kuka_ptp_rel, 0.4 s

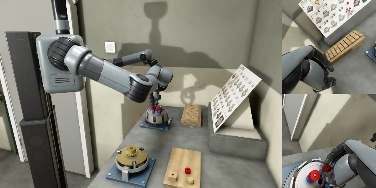R joints 56 31 -62 92 84 -61 -35, 521 71 119, 0 -1 -100, -11 99 -1, 17, tips 16 31 123, 25 65 124, 6 64 124, -13 41 67. L joints 29 54 -23 104 60 -68 4, 625 254 204, 0 1 -100, -86 51 0, 13, tips 17 -32 124, 25 -62 124, 6 -61 124, -13 -40 66. Torso joints 715. Base. Camera 193 -963 524, 22 93 -30, 97 -23 -1

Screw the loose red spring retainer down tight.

R: PTP_REL {A1 -10.51, A2 -0.04, A3 -1.59, A4 12.45, A5 -44.36, A6 -1.85, A7 60.22}
R: GRIP(0.5)
R: SET_thumb({thumb_x 1.0, thumb_y 8.3, thumb_z -2.6})
R: SET_index({index_x -0.9, index_y -4.1, index_z -1.1})
R: SET_middle({middle_x 0.0, middle_y -5.9, middle_z -1.6})
R: SET_ring({ring_x 0.0, ring_y 0.1, ring_z -2.7})
L: PTP_REL {A1 0.04, A2 -0.02, A3 -0.07, A4 0.18, A5 -0.16, A6 -0.10, A7 0.21}
L: GRIP(12.9)
